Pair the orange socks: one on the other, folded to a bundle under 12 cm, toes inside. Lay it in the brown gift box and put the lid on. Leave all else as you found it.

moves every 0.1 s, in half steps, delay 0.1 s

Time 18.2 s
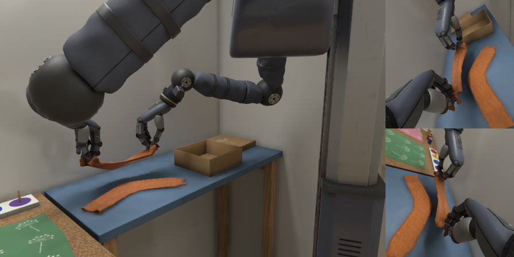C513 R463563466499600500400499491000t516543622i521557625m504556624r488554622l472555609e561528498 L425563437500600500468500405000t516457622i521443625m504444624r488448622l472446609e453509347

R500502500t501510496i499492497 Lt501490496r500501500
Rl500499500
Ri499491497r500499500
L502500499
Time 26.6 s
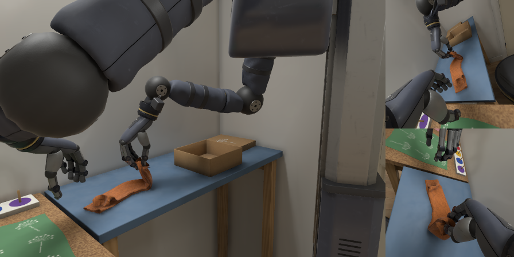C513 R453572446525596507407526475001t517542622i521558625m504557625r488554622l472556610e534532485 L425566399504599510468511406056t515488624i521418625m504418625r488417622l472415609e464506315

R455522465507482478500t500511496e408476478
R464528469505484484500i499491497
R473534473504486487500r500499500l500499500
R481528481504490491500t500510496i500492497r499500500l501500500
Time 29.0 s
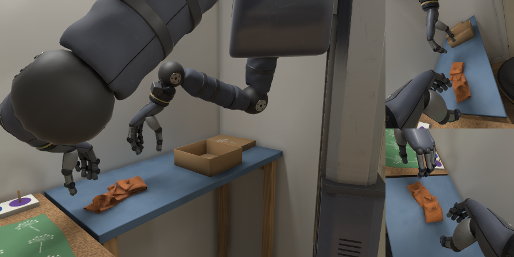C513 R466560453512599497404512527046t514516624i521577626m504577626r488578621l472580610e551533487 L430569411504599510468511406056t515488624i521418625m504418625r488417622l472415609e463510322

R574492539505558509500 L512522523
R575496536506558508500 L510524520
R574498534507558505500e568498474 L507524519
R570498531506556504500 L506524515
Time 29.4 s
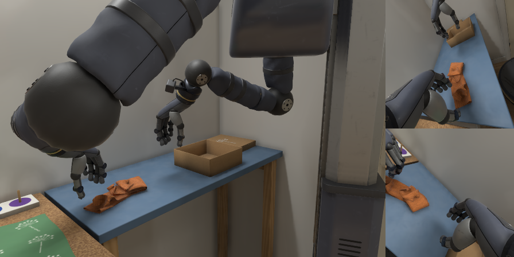C513 R482558460503600497424504565046t514516624i521577626m504577626r488578621l472580610e568533482 L432574415504599510468511406056t515488624i521418625m504418625r488417622l472415609e464513326

R562500529506550504500 L505522513
R547500521505538504500 L505516511
R522502509503520501500 L503508505
R505502502
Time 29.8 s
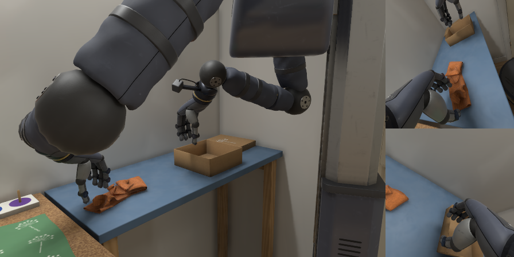C513 R492558465500600500445500584046t514516624i521577626m504577626r488578621l472580610e576532477 L433578417504599510468511406056t515488624i521418625m504418625r488417622l472415609e464514329

hold
hold
L501520493
L502540486
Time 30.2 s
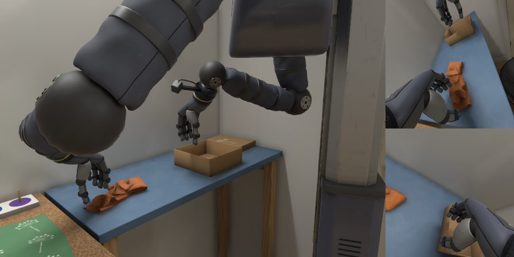C513 R492558465500600500446500584046t514516624i521577626m504577626r488578621l472580610e576533477 L433580417504599510468511406056t515488624i521418625m504418625r488417622l472415609e465515329

L503542489
L502530495t500499500r500503500l500503500
L500516500t500494500i500503500m500502500r500506500l500506500
L501508502t500496500m500504500r500503500l500502500
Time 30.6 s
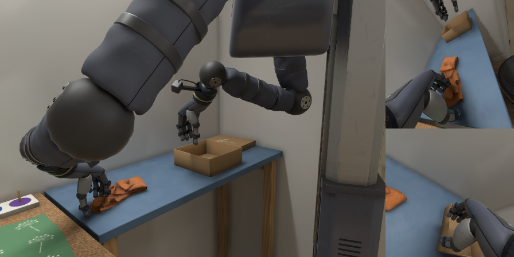C513 R492558465500600500446500584046t514516624i521577626m504577626r488578621l472580610e576533477 L433586415504599510468511406055t515488624i521418625m504418625r488420622l472418610e466516330

L502508504502500499500i500502500m500501500r500504500l500503500
L503506505t500490500i500504500m500502500r500503500l500503500
L503508505t500484498i500506499m500503499
L505508506504500498500r500502500l500502500
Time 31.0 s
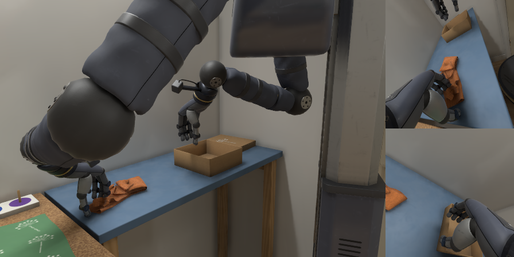C513 R492558465500600500445500584046t514516624i521577626m504577626r488578621l472580610e576533477 L433586416504599510468511406046t515483624i521423625m504422625r488424622l472422609e466517331

L505506506t501484497i500507499m500505499r500503500l500503500
L505504504504500498500t501491499m500505500r500505500l500505500
L502502504t501492499i500506500m500505500r500505500l500505500
L502500504503500501500t500497500m500504500r500505500l500505500
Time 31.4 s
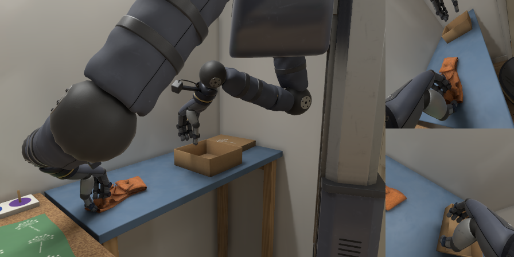C513 R492558465500600500446500584046t514516624i521577626m504577626r488578621l472580610e576533477 L434586417505599512468513406025t516468622i521430624m504428625r488429622l472427609e467517331

L502500504503500501500t500493499i500507500m500505500r500504500l500504500
L502500504502500499500t500493498i500507499m500505499r500504500l500504500
Lt500493499i500506499m500505500r500504500l500504500
L501500502502500499500t500494499i500505499m500504500r500504500l500504500
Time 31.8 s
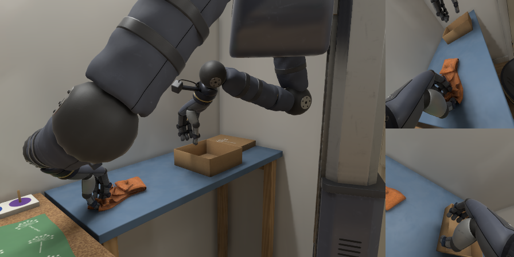C513 R492558465500600500446500584046t514516624i521577626m504577626r488578621l472580610e576533477 L434586418505599513468514406011t516461621i521437624m504433624r488434622l472432609e467518331

L502500504i500504499m500504500r500504500l500504500
L502502504502500499500t500496499i500505499m500504499r500504500l500504500
L502500504t500496499i500505499m500504499r500504500l500504500
L502500504502500499500t500496499
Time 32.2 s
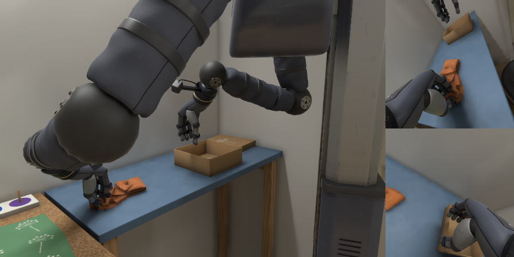C513 R492558465500600500446500584046t514516624i521577626m504577626r488578621l472580610e576533477 L434586419505599515468515406005t516459621i521440624m504438624r488439622l472437610e467518332

L502500504t501495499i500504499m500502500r500502500
L502500504502500499500i500505499m500502500r500502500l501502500
L502500504t501495498
L503498505t501494498m500503500r500502500l500502500
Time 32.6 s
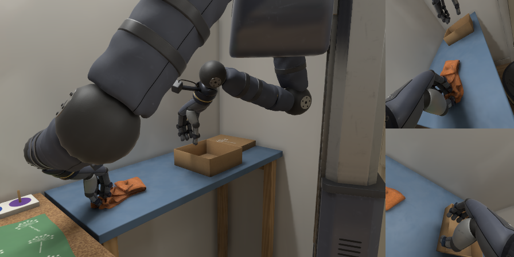C513 R492558465500600500445500584046t514516624i521577626m504577626r488578621l472580610e576533477 L435586419506599516468517407003t516458621i521441624m504440624r488442622l473440610e468518332

L505478513495500503500i499506499
L508456520488500504500l500501500
L511448526483500506500t500493497m500503499r500502500l500502500
L511454526483500506500i500507498e471480508
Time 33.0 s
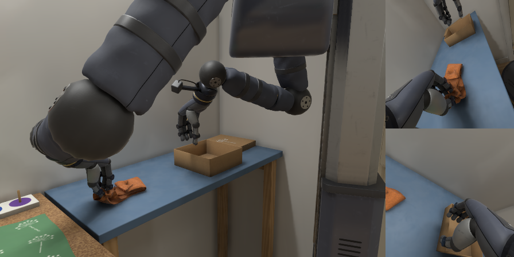C513 R492558465500600500445500584046t514516624i521577626m504577626r488578621l472580610e576533477 L436579423503600508468509406002t516458621i521442625m504441624r488443622l472441610e464516332

L506472517488500504500t501492498
hold
Lr500501500l500501500
Lt501491497i499508498m500504500
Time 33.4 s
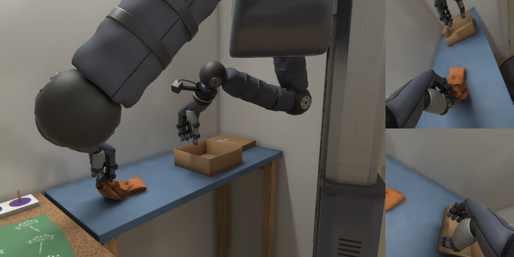C513 R492558465500600500446500584046t514516624i521577626m504577626r488578621l472580610e576533477 L437575425501600503468503405001t516457622i521442625m504442624r488445622l472443609e462514333

Lr500501500l500501500
L503498505498502501500m501504499r500501500l500501500
L507488528488508504500t501490496i500509497m501504498r500502500l500502500
L515478551480516508500t501489496
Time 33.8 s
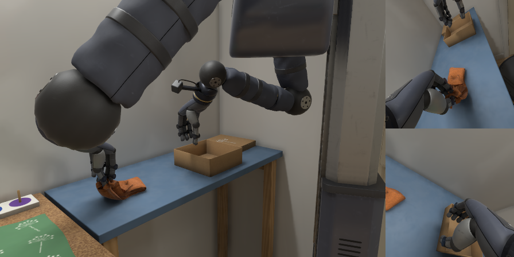C513 R492558465500600500445500584046t514516624i521577626m504577626r488578621l472580610e576533477 L438574427500600499465499406000t516458622i521442625m504443625r488446622l472444610e460514336

L520474561474520511500
L525480561472522512500
L531490556473522514500i499509497m500504499
L537502546474522515500
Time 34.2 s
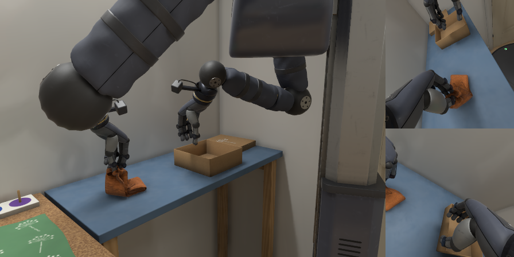C513 R492558465500600500446500584046t514516624i521577626m504577626r488578621l472580610e576533477 L443570439489597481452478415000t517458623i521442625m504443625r488447622l472445609e454511354

L540516538478522514500r500501500l500501500
L540528534481522512500i499510497
L534534527485520510500
L526534520490516507500
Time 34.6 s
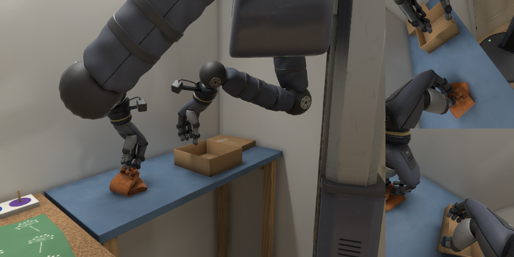C513 R492558465500600500446500584046t514516624i521577626m504577626r488578621l472580610e576533477 L451576446476592469442461429000t517458623i521443626m504444625r488448622l472446609e455511368

L515522512499508503500t500493497i500506497m500501499r500498500l500498500
L507508505505502497500t499502500i500501499m500498500r500494500l500494500
L505500502508500494500t498512502i500493500m500491501r500489500l500491500
L504500500510500493500t498510502i500496500m500495501r500492500
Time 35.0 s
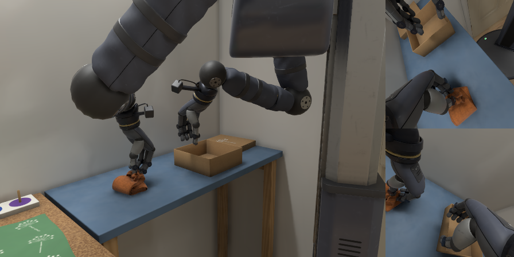C513 R492558465500600500445500584046t514516624i521577626m504577626r488578621l472580610e576533477 L453578448475593471439462430006t516462623i521442625m504441625r488442622l472441609e457512370

L504500503510500493500t499514501i500490500m500491500r500491500l500490500
L502500504508500494500t500505500i500497500m500498500r500496500l500495500
L504500503507500492500t500507500i500493500m500493500r500492500l500491500
L505500502507500492500t500502500i500497500m500497500r500496500l500496500
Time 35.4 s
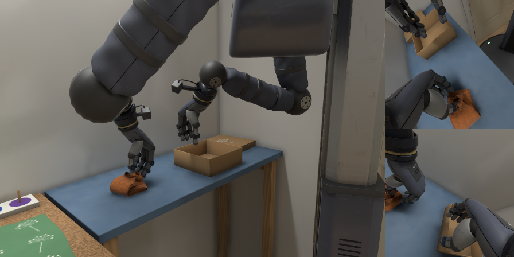C513 R492558465500600500445500584046t514516624i521577626m504577626r488578621l472580610e576533477 L454579449480595477437470428024t515473624i521434625m504434625r488434622l472432610e457513368

L506500504508500494500t500506500i500493500m500493500r500493500l500493500
L508498507510500493500t500503500i500497500m500497500r500497500l500498500
L512498510510500493500t500507500i500494500m500494500r500494500l500494500
L514498511510500493500t500503500i500497500m500497500r500497500l501497500
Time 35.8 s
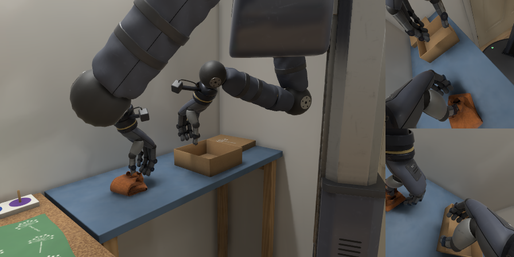C513 R492558465500600500445500584046t514516624i521577626m504577626r488578621l472580610e576533477 L456578451486598484436479426036t515478624i521428625m504428625r488427622l472426610e459515366

L517498511511500490500t500506500i500494500m500494500r500494500l501494500
L518498513511500490500t500503500i500497500m500497500r500497500l500497500
L516496514510500493500t500506500i500494500m500494500r500494500l500494500
L517490511509500491500t501503500i500497500m500497500r500497500l500497499
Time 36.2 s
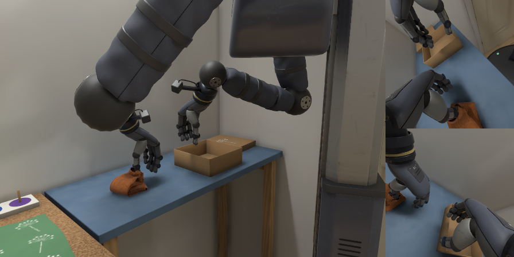C513 R492558465500600500445500584046t514516624i521577626m504577626r488578621l472580610e576533477 L460578454492599491435489425047t514484624i521422625m504422626r488422622l472420610e460516365

L512482505509500491500t501506500i500494500m500494500r500494500l500494499
L502474499510500493500t500503500i500497500m500498500r500497500l500497500
L495470494508500494500t500506500i500494500m500494500r500494500l500496501
L489472488506502495500t500503500i500497500m500497500r500497500l500498500
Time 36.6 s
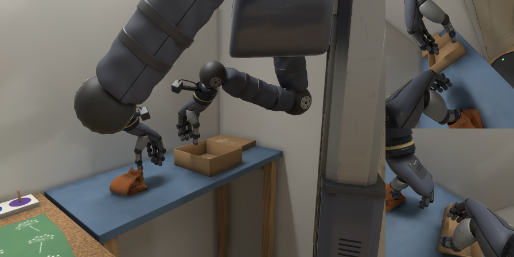C513 R492558465500600500445500584046t514516624i521577626m504577626r488578621l472580610e576533477 L462573454498600498434497425057t515489624i521416625m504417626r488416622l472414610e460517363

L478480480503506496500t500506500i500495500m500494500r500494500l500495499
L473490473501508497500t500504500m500497500r500497500l500498499
L468498469502508499500t500507500i500494500m500494500r500494500l500493498
L465502466500510500500t500504500i500497500m500497500r500497500l500496499
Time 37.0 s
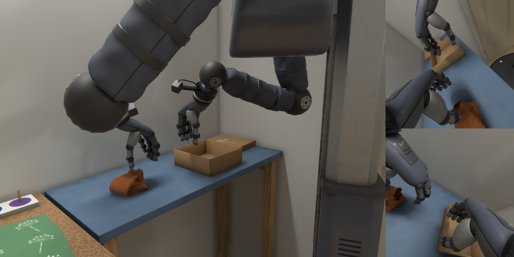C513 R492558465500600500445500584046t514516624i521577626m504577626r488578621l472580610e576533477 L456570449500600500430500428069t515495625i521411625m504411626r488410622l472410609e458515359

L465504466500510500500t500506500i500495500m500495500r500495500l500495498
L468504469500510500500l500497499
L479504481m500497500
hold
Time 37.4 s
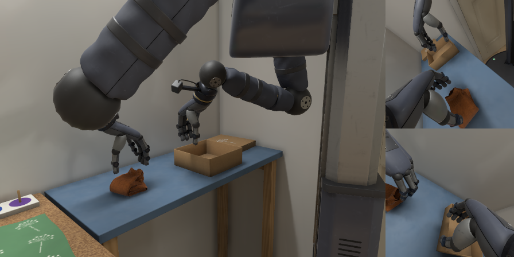C513 R492558465500600500445500584046t514516624i521577626m504577626r488578621l472580610e576533477 L449571443500600500426500433080t515501624i521406625m504406626r488406622l473405607e456513356

hold
hold
hold
L502506499t500502500i500497500m500497500r500497500l500498499
L504512498t500504500i500495500m500495500r500495500l500496498
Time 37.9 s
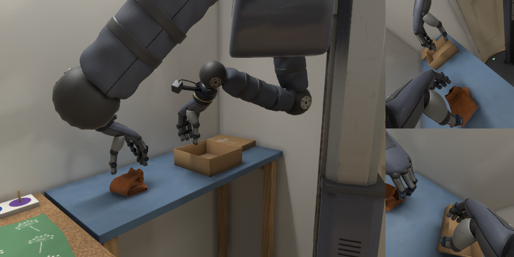C513 R492558465500600500445500584046t514516624i521577626m504577626r488578621l472580610e576533477 L449571443500600500426500433080t515501624i521406625m504406626r488406622l472404607e456513356

L504516500t500505500i500495500m500495500r500495500
L503516501t500504500i500496500m500496500r500496500l500496498
L503516501t500504500i500496500m500496500r500496499l499495498
L502520499t500504499i500496499m500496499r500495499l499495497
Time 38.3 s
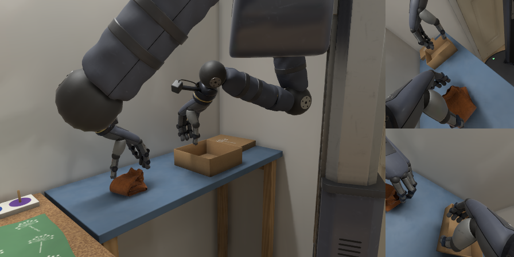C513 R492558465500600500445500584046t514516624i521577626m504577626r488578621l472580610e576533477 L450575443500600500426500433092t515507624i521399625m504400626r487400622l473402605e457514357

L502530499m500496499
L502540499t500503500i500498500m500497500r500497500l500497499
L502546499i500496499
L500544500
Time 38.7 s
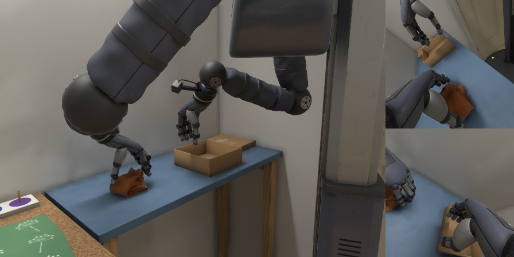C513 R492558465500600500445500584046t514516624i521577626m504577626r488578621l472580610e576533477 L450582443500600500426500433096t515511623i521397625m504395625r487395621l472396602e460516359

L500526500
hold
hold
Lt500497501i500506501m500504500r500505500l500504502
Lt500489501i500514501m500512500r500513500l500510505
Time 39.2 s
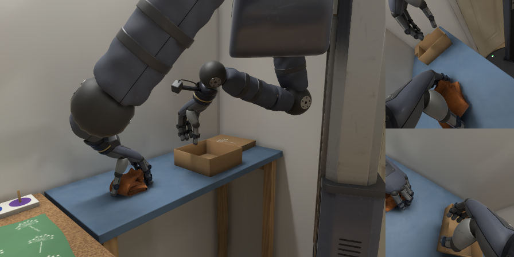C513 R492558465500600500445500584046t514516624i521577626m504577626r488578621l472580610e576533477 L450586443500600500426500433096t515511623i521395625m504395625r487394621l472398604e461517360

Lt500489501i500514501r500513500l500511505
Lt500488500i500511500m500512500r500512500l500512503
Lt500490500i500510500m500512500r500513500
Lt500489500i500509500m500512500
